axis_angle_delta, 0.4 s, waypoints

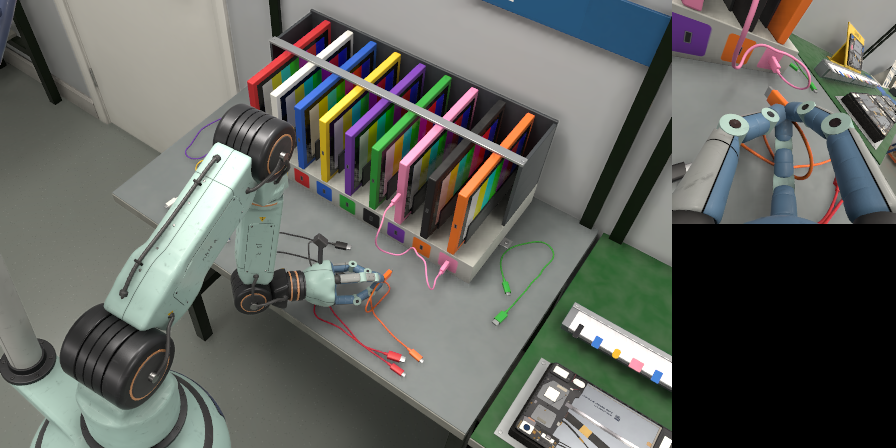R 452 -123 62, 75 -64 -18, -64 -77 9, 0, tips 0 -5 147, 8 4 147, -8 4 147. Base. Camera -185 -526 1205, 48 38 -79, 61 -79 -1

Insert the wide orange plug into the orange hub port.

position: 4.6 -0.4 -1.8; rotation: 0.30 0.50 0.81 0.2; thumb: 0.0 0.7 -0.4; index: -0.8 -0.5 -0.5; middle: 1.0 -0.5 -0.5
